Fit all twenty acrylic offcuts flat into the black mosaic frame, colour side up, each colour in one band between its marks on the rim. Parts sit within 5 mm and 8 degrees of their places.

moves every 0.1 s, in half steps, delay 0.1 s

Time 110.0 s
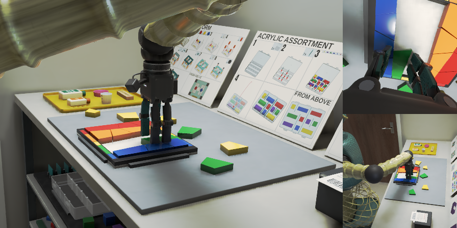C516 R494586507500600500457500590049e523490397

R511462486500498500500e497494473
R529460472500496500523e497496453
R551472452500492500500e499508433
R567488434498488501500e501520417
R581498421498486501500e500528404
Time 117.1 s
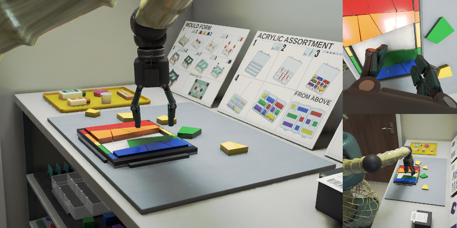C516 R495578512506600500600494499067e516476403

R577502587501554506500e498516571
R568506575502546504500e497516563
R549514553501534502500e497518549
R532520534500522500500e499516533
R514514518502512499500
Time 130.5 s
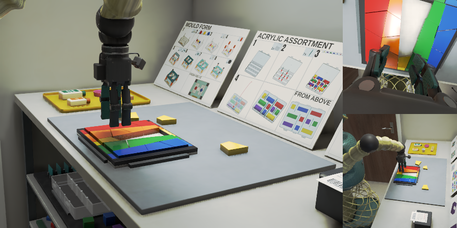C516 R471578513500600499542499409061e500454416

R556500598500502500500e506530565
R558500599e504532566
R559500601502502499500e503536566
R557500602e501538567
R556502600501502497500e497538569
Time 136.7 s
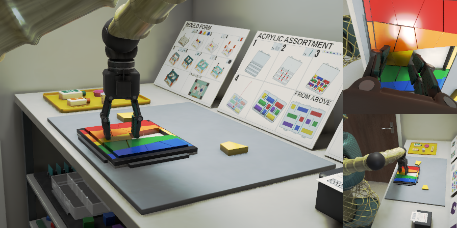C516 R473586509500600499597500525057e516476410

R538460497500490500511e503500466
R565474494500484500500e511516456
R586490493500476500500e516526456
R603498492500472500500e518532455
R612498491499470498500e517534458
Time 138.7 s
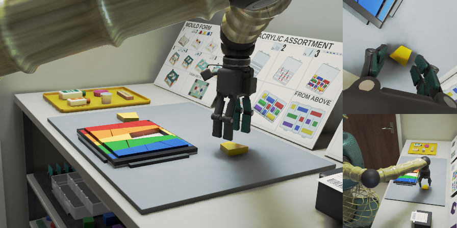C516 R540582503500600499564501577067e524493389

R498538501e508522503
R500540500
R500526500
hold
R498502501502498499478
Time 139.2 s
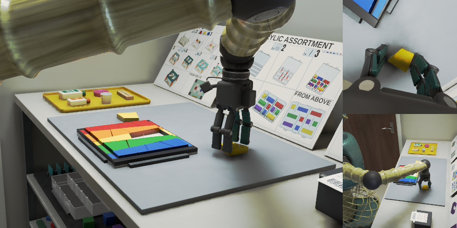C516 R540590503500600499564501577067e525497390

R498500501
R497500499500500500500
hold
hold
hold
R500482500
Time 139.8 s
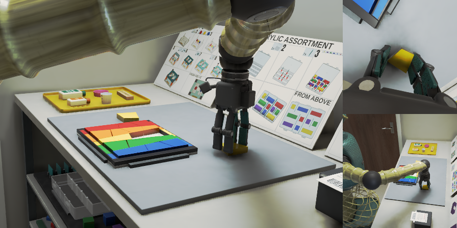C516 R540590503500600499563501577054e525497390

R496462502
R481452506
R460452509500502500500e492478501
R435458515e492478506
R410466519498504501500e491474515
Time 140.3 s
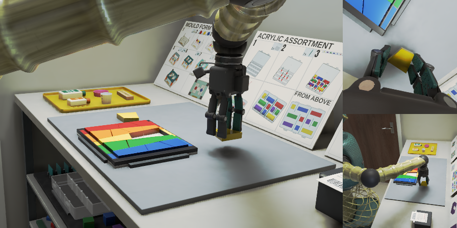C516 R534580504500600500564500577054e523492389

R393478525498504501500e490470526
R383490527500504500500e490472533
R381498528500504500500e491474539
R383500527501504502500e489476546
R393506525501504502500e489480546
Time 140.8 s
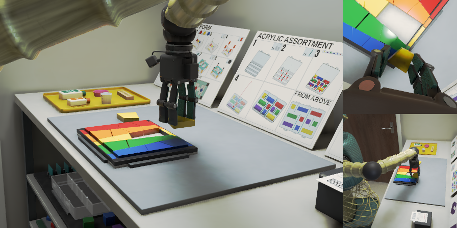C516 R504576511501600499567500574054e520485396

R408512520501504502500e491486545
R432518514e494494537
R456522510501502502500e499502527
R480516504
hold
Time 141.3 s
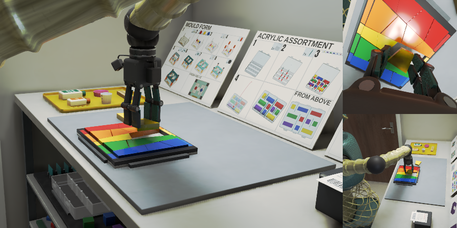C516 R486579515501600499569500572054e518481407

hold
R498498501
hold
hold
R500510500
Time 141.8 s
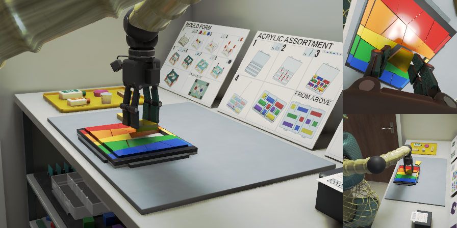C516 R485580516500600500569500572054e518482408

R500522500
R500528500498502501500
R498526501
R492518497
R489508494
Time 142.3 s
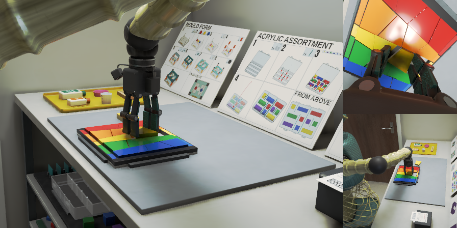C516 R485586515500600499570501572054e519483410

R491502493
R491500495
R494500496
R497500499500500500510e503506497
R500500500500500500508
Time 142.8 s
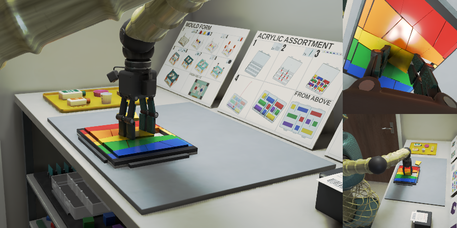C516 R483587514500600499570501572054e519483410

hold
hold
R498496501
R498486501
R499474503
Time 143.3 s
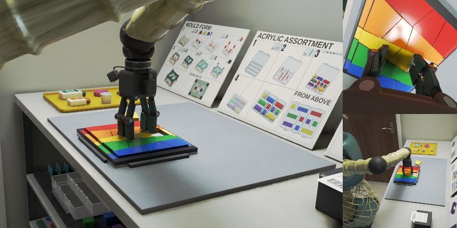C516 R483586514500600499570501572062e519484409

R496462517500506500500
R492458536500512500509e488480527
R484472564499520498500e484484559
R481492587500526500500e478490586
R477500604500532500500e472492601
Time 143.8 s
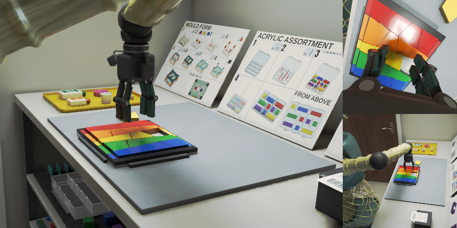C516 R480578524500600499577501563062e516479415

R476498611502536499500e467494606
R475498613502536499500e462498608
R476502611502536499500e460504604
R479504603502532499500e460506594
R481508587502528499500e464510579
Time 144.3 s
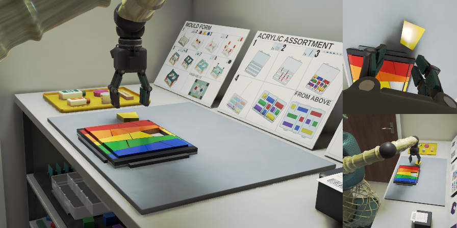C516 R474578554500600499594500535071e507478444

R486516563502520499500
R490520542502514499500
R496514521
hold
hold
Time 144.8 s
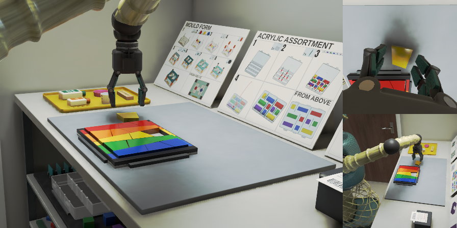C516 R472582567500600499598500522071e500481459

hold
R500522500
R501540497
R501540497e508522508
R500524500
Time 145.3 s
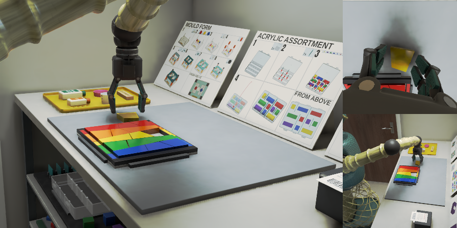C516 R472587566501600499598500522071e500483460

R498512501
R498504501500500500478
hold
hold
hold
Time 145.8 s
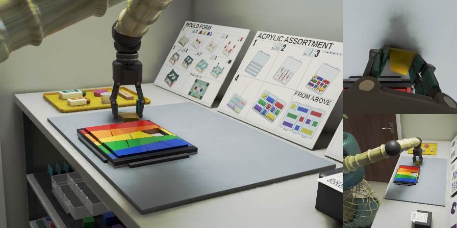C516 R472590567501600499598500522058e501485460

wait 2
R500480500
R501460497
R507452486500498500500
R516456471500494500500e515482459
R530460450501490502500e528486438
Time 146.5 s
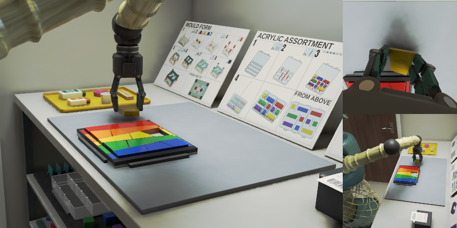C516 R472583565501600500597499522058e501481458

R540468430499486503500e534488422
R547478418499484503500e538492412
R551490412500482500500e540500406
R554496409500480500500e538504403
R552500410499482503500e535510404
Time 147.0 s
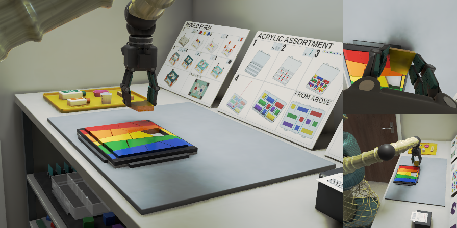C516 R483576547499600501594500535058e510479436

R547504418499484503500e528512414
R540512431498486501500e523514427
R529518451498490501500
R519522468500494500500
R509514485500496500500
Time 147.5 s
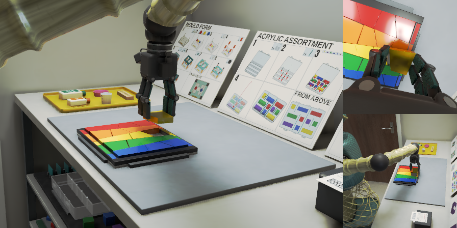C516 R495578526497600500588502548058e518482415

R500504496
hold
hold
R501510502493500505500
R503520501489500509500
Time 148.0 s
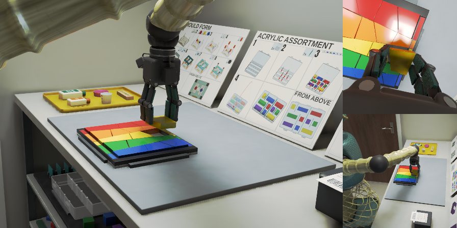C516 R496580524497600500587502550058e518483413

R503522503
R498516501
R489506494
R482502488e501502493
R485500491
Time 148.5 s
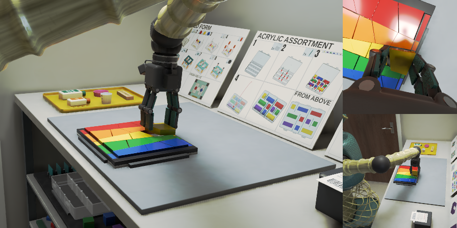C516 R496585524493600495586508550058e519485416

R491502495
R496508500
R496514500
R498512501
R500506500
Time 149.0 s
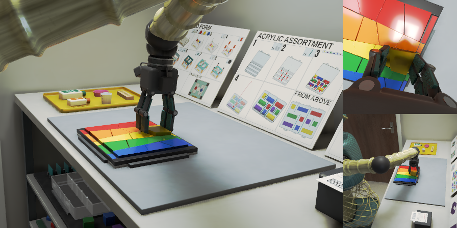C516 R493586523493600495586508550058e519486415

hold
R500500500500500500510
R500500500500500500509
hold
hold
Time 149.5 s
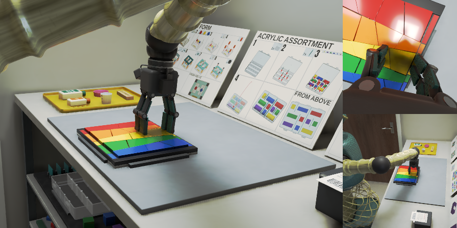C516 R493587523493600495586508550067e519486416

hold
R495498498
R491500495
R492500497
R497498499
R501486502
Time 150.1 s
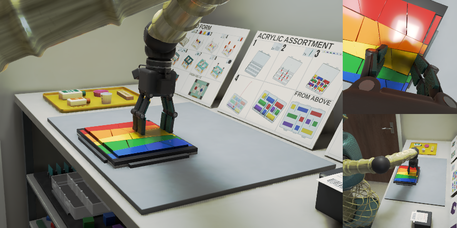C516 R492587522493600496586508550067e519486415

R503472503
R501462502503500492500e493480490
R498454501507500486540e490470482
R492432497506500489540e486460478
R486408493502500495540e482456473
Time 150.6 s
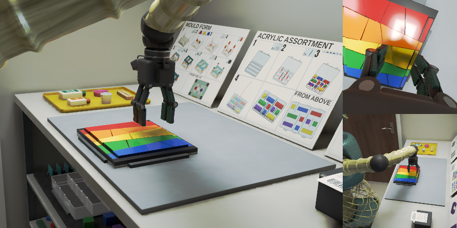C516 R493580522498600498587502550068e518481413

R475392487500500500529e478452470
R466384482e475450467
R458390479e476450469
R456408478e478458475
R464434483e481470482
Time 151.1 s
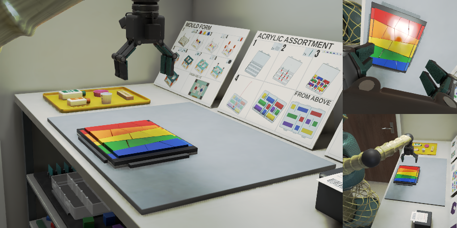C516 R485552519500600500587500550112e512468404

R476458489e488482488
R489478494
hold
hold
hold
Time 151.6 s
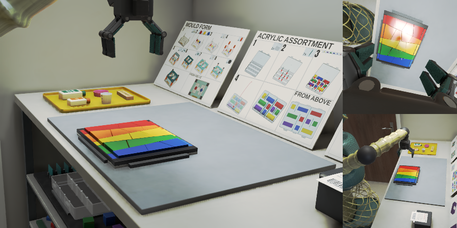C516 R480541516500600500587500550111e509463401

hold
hold
hold
hold
hold
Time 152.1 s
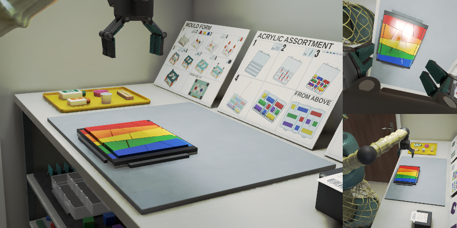C516 R480541516500600499587501550111e509464401

hold
hold
hold
hold
hold
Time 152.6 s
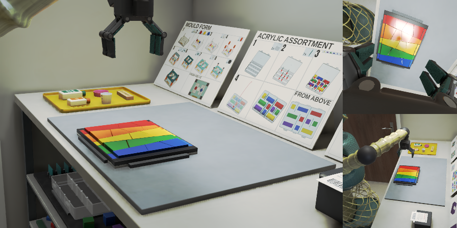C516 R480541516500600499587501550111e509464401

done
